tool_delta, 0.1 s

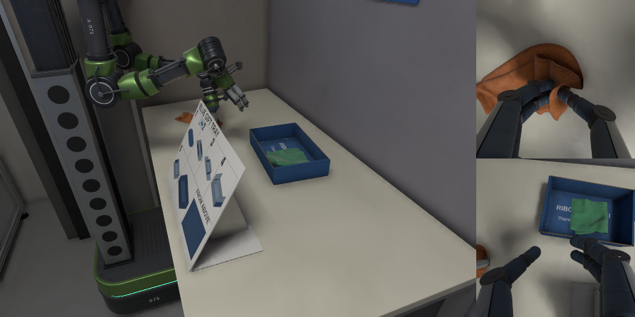R -12 424 1044, 47 87 16, 45 -9 -89, 42, tips 0 -30 145, 12 29 147, -12 29 146. L -146 598 1265, -13 96 24, 45 27 -85, 5, tips 0 11 144, 12 -11 146, -12 -11 146. Base. Camera 625, -2 53 85, 100 4 0

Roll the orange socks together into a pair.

R500500500500500500501t500500500i500500500m500501500 L499499500496500500498t500498499i500502499m500503499 B500500500
